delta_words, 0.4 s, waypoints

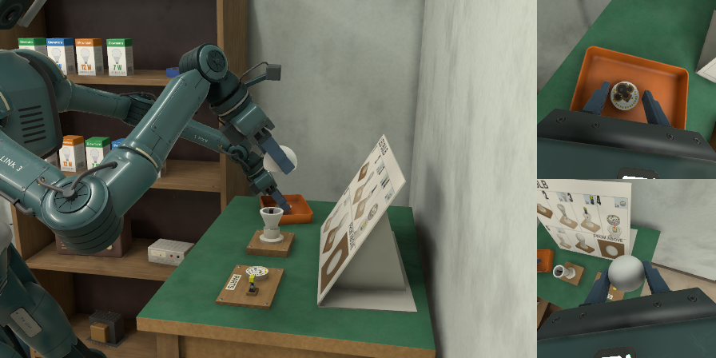R 20 237 920, 59 78 20, 32 0 -95, 56. L 47 518 1512, 60 79 7, 13 -1 -99, 58. Base. Camera 544, 0 28 96, 100 0 0

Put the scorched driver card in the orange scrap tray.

R close 10 L left 1 up 38 near 1 tipaway 0 B500500500
